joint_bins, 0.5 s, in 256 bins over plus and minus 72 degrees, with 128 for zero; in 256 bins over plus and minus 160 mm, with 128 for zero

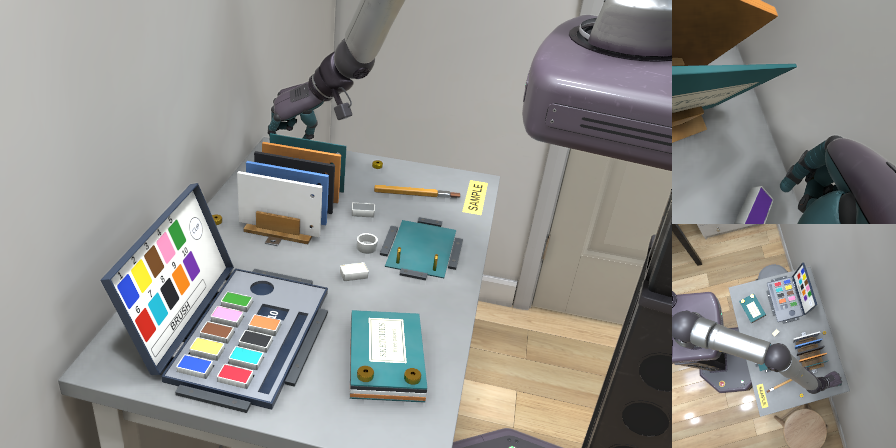R joints 24 90 -8 58 -72 -27 19, 662 -250 45, 20 -32 -93, 85 53 0, 28, tips 16 17 124, 15 77 126, 7 43 74, -9 40 65, -21 39 59. Torso joints 903. Base. Camera 27 931 705, 34 -77 -54, -90 -43 4

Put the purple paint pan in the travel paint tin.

128 136 128 119 126 128 131 89 127 125 128 128 130 128 128 128 128 128 128 128 128 128 128 128 128 128 128
